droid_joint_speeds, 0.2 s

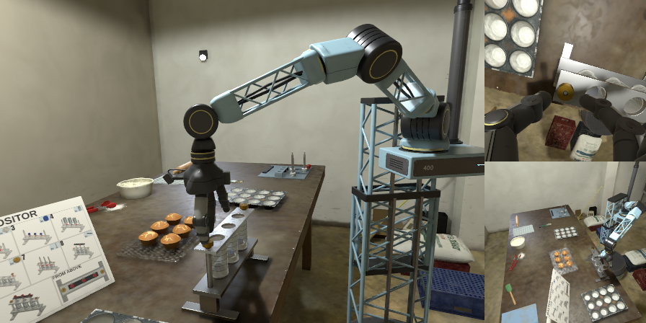R joints 49 62 -40 63 38 67 104, 379 -801 239, 0 0 -100, -98 21 0, 41, tips 0 -33 176, 30 124 157, 0 31 178, -30 124 157. Torso joints 720. Base. Camera 1142 -776 566, -98 9 -20, 10 99 -3

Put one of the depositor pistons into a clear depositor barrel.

[0.00, -0.12, -0.02, 0.06, -0.05, 0.06, -0.07, 0.79, 0.000, 0.024, 0.000, 0.000, 0.000, 0.000, 0.000, -0.020, -0.001, 0.000, 0.000, 0.000, 0.000, 0.000, 0.000, 0.00]
